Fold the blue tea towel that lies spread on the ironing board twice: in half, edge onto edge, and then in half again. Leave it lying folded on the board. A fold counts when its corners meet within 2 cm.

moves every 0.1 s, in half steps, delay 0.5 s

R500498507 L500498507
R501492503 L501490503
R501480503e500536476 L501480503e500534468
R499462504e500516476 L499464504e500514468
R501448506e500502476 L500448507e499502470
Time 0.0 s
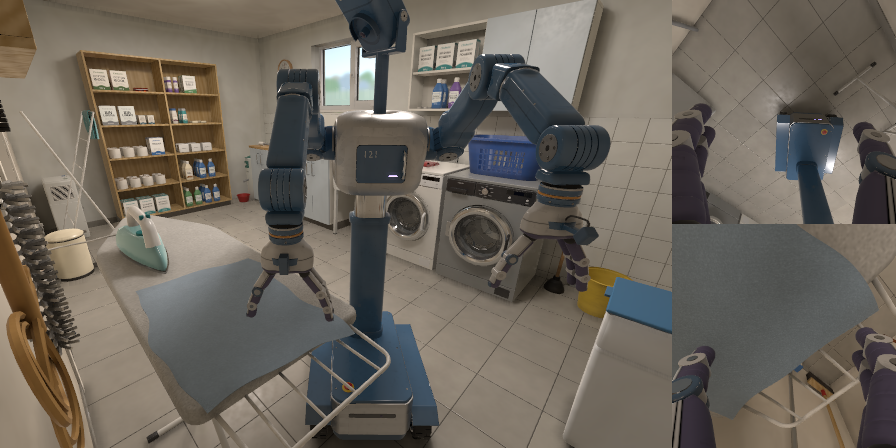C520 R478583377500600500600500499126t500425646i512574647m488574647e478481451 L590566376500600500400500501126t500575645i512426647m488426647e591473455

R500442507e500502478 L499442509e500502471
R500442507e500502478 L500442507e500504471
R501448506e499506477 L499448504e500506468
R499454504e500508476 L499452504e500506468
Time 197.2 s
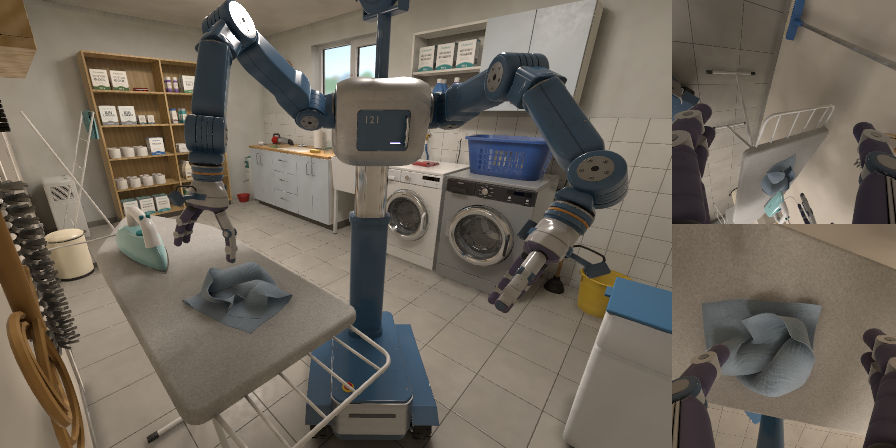C520 R431563403491599492410495543126t500436647i512581643m488582642e436447472 L566565358443579480456450425126t500575645i512426647m488426647e596475444

R527512538497540501500
R527512538499540502500
R531514540499542502500
R535514541499542502500
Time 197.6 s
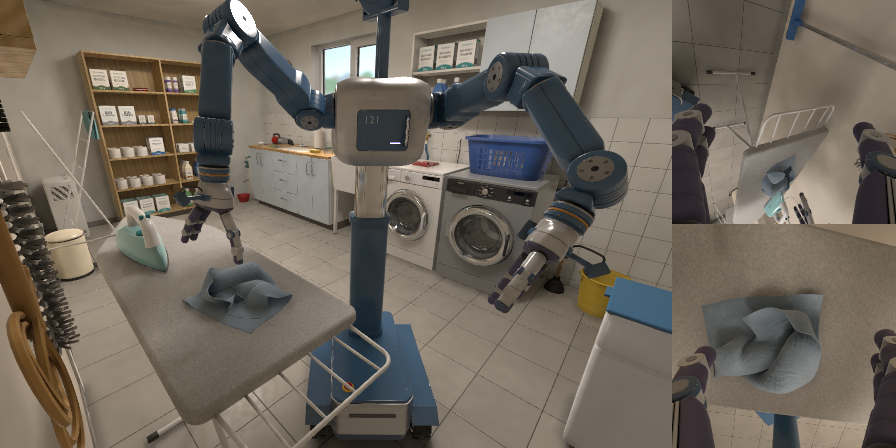C520 R435564407489599492419496558126t500423644i512588639m488589639e437446472 L566565358443579480456450425126t500575645i512426647m488426647e596475444

R542516541499540502500
R551518542499540502500
R554518542499540502500
R557520541499542502500
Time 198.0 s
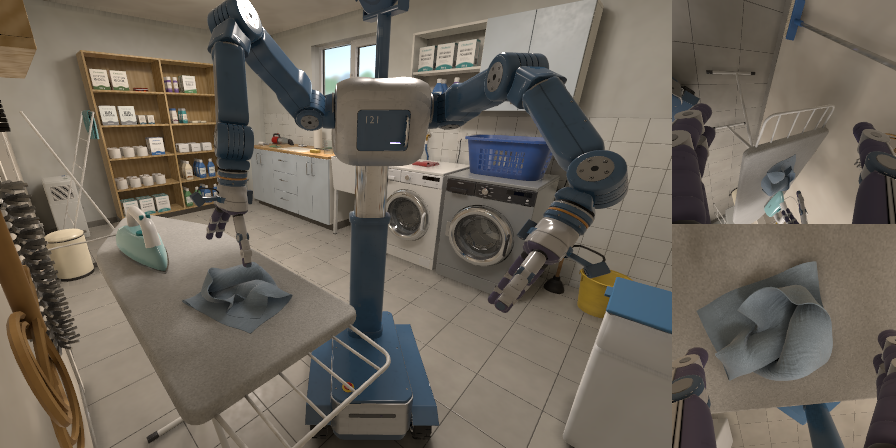C520 R441567413487599493438497579126t500420643i512589639m488589639e441444471 L565565358443579480456450425126t500575645i512426647m488426647e596475444

R557520541499540502500
R554524542499538502500
R541542535500530500500
R529560529500518500500
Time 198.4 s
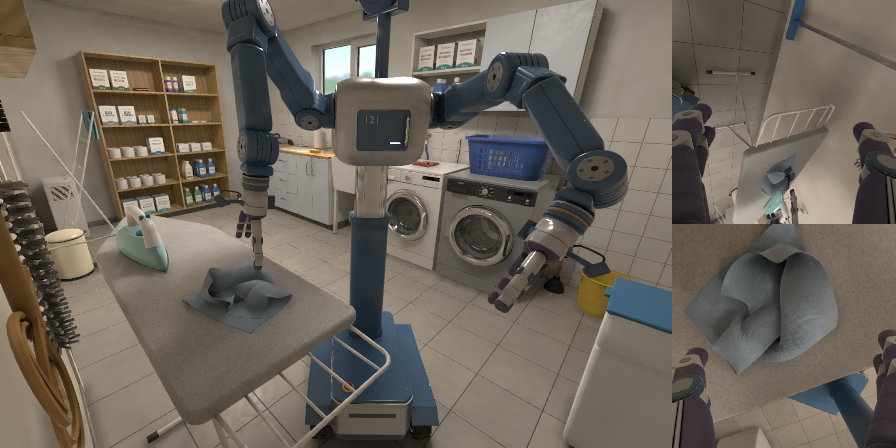C520 R452571420484599497463497593126t500420643i512589639m488589639e453442466 L565565358443579480456450425126t500575645i512426647m488426647e596475444

R512546518498508499500
R500520510
hold
R493500510500500500500
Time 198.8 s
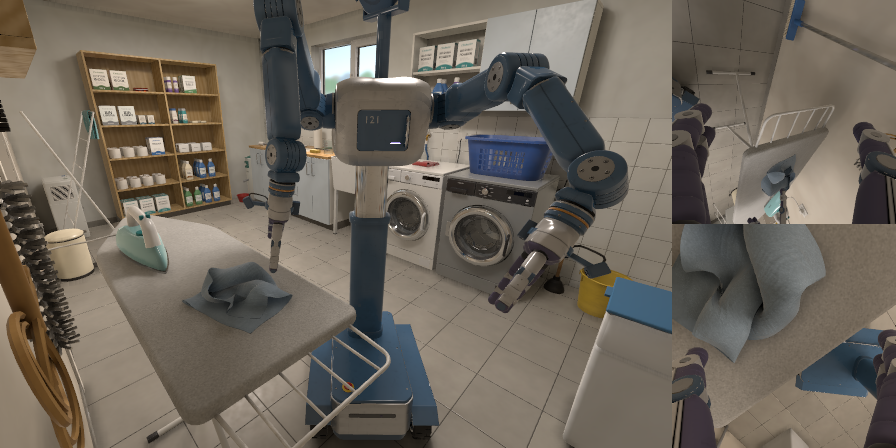C520 R463577426482598501488497599126t500420643i512589639m488589639e471443460 L566565358443579480456450425126t500575645i512426647m488426647e596475444

hold
hold
hold
hold
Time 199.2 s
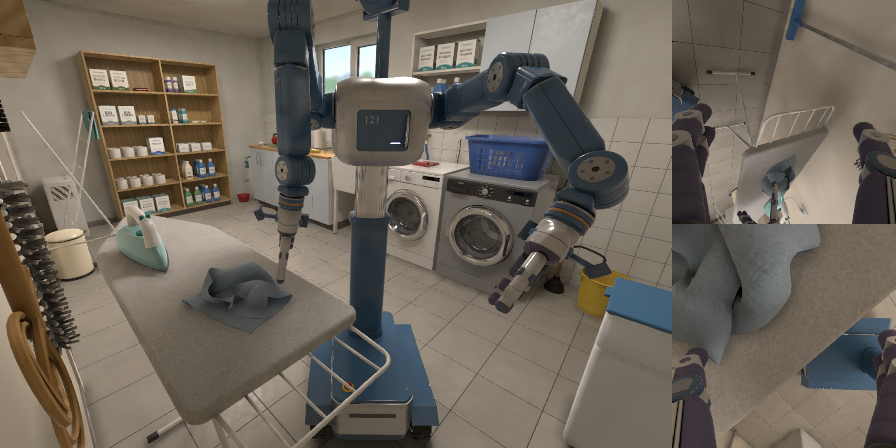C520 R466583428483599501492498600126t500420643i512589639m488589639e475447457 L565565358443579480456450425126t500575645i512426647m488426647e596475444

hold
R493500507
hold
hold
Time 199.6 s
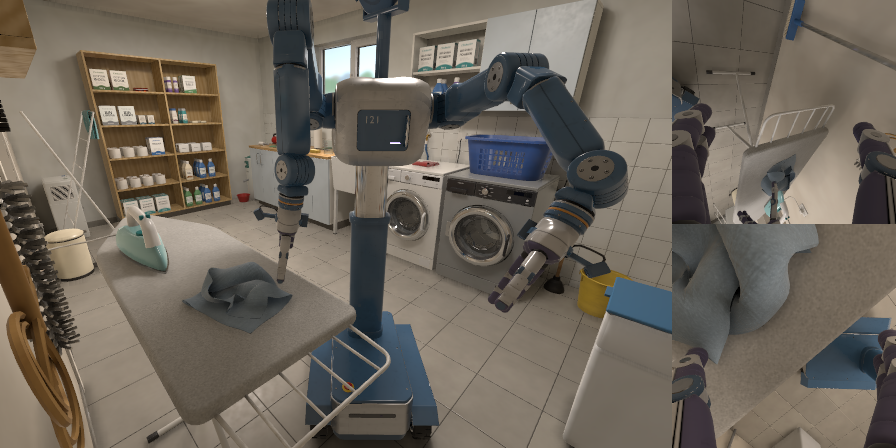C520 R466583428483599501492497600126t500420643i512589639m488589639e474447457 L566565358443579480456450425126t500575645i512426647m488426647e596475444

hold
R492516497
R491530492
R491534492502500501500
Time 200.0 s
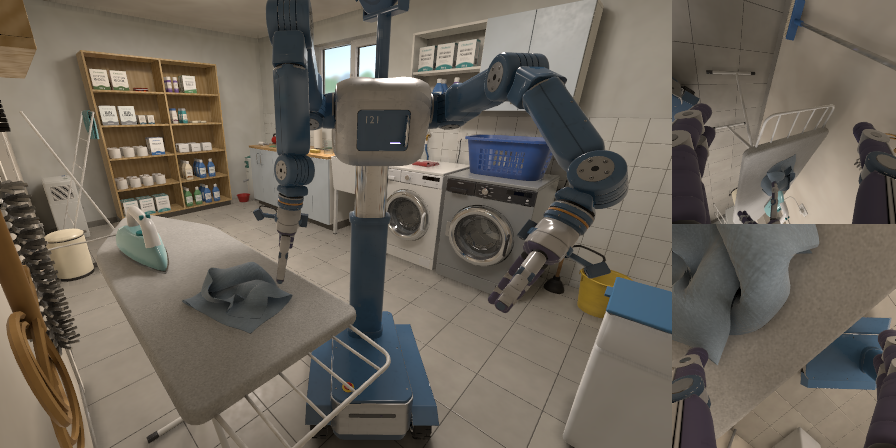C520 R466583428483599501492497600126t500420643i512589639m488589639e474447457 L566565358443579480456450425126t500575645i512426647m488426647e596475444

R492530494
R494528501
R497524505
R496520509
R494516508
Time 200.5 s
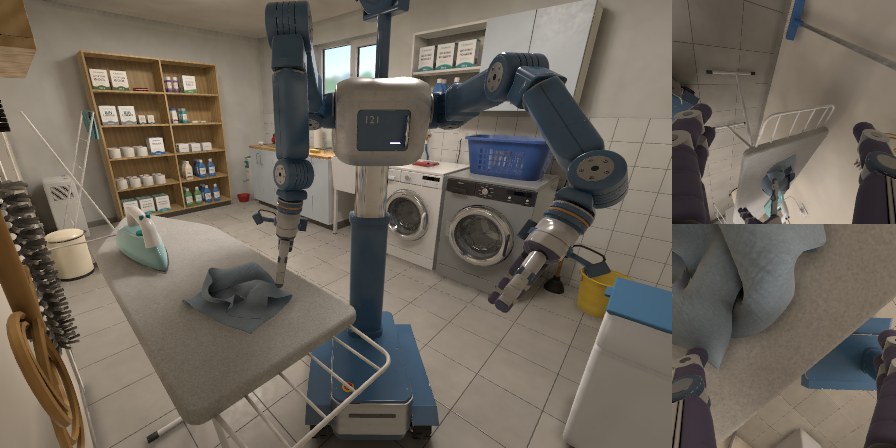C520 R465587426483599502492497600126t500420643i512589639m488589639e474452454 L566565358443579480456450425126t500575645i512426647m488426647e596475444

R494510508
hold
R494506513
R495504518
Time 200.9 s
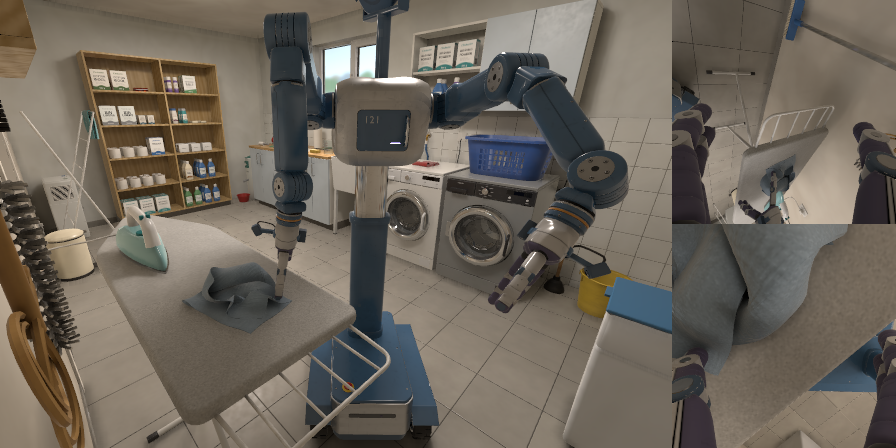C520 R465592425483599503492496600126t500420643i512589639m488589639e474456451 L566565358443579480456450425126t500575645i512426647m488426647e596475444

R495504525
R495504533
R494502534
R493502532
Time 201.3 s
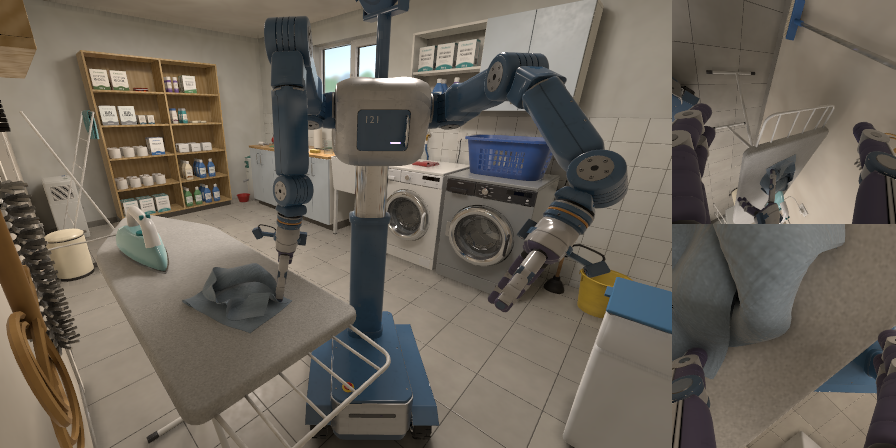C520 R465594425483599502492497600126t500419643i512589639m488589639e474457451 L566565358443579480456450425126t500575645i512426647m488426647e596475444

hold
hold
hold
hold
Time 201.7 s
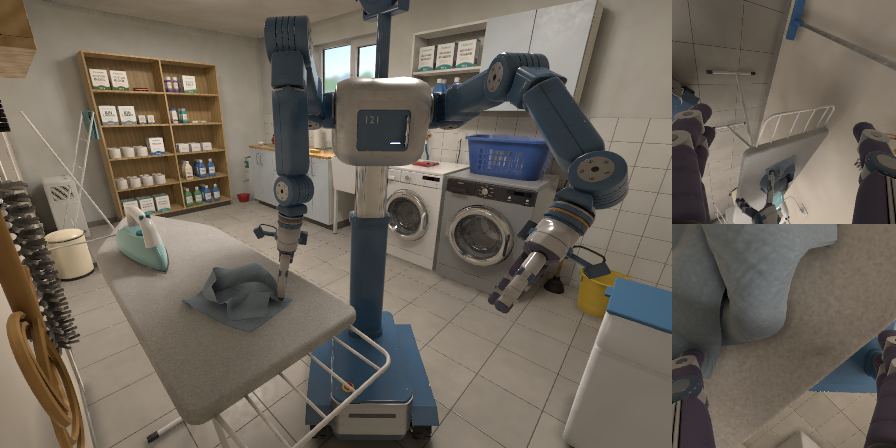C520 R465594428484599502492497600126t500417642i512589639m488589639e474456451 L566565358443579480456450425126t500575645i512426647m488426647e596475444

hold
hold
hold
R493504517
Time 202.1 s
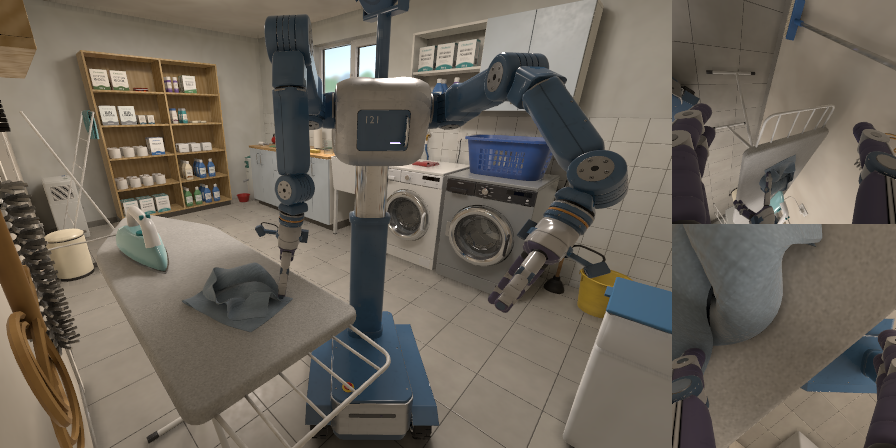C520 R466594429483599502492497600126t500417642i512589639m488589639e474456451 L566565358443579480456450425126t500575645i512426647m488426647e596475444

R495506521
R498506525499500502500
R498508528497500501500
R498508528497502501500
R498508528
hold
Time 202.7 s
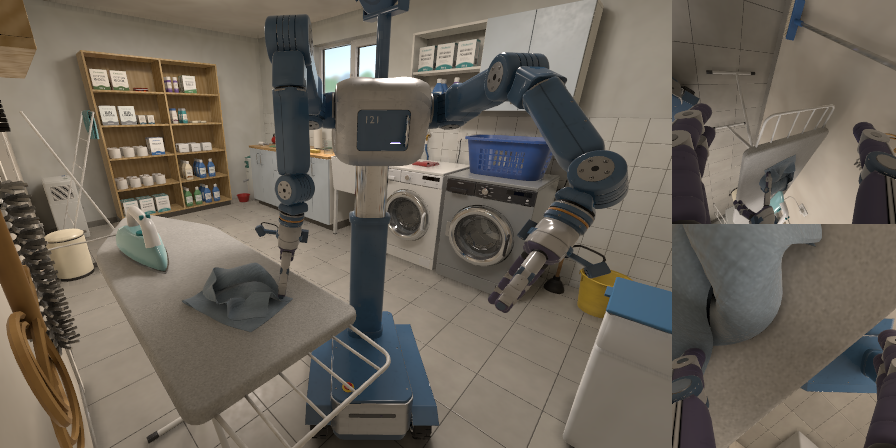C520 R466594430483599502492497600126t500417642i512589639m488589639e474456451 L566565358443579480456450425126t500575645i512426647m488426647e596475444

hold
hold
hold
R490472508498502503500
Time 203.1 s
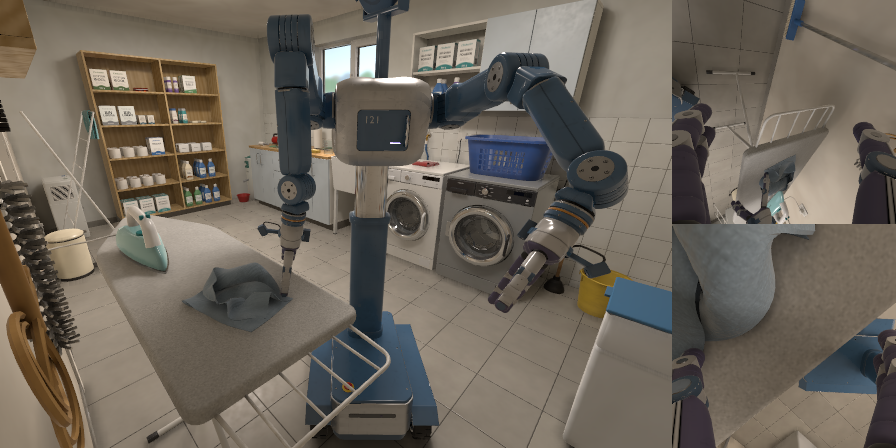C520 R467594432484599501491498600126t500417642i512589639m488589639e476456451 L566565358443579480456450425126t500575645i512426647m488426647e596475444

R488438497498502506500
R481424478
R473436465502500504500
R460456449
R454478440503500499500
